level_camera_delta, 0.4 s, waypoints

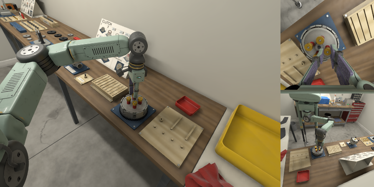R 8 443 505, 0 100 0, -31 0 95, 19. Base. Camera 547, 5 66 75, 100 -8 0

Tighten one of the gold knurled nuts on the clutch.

R501500500500431500515 B500500500
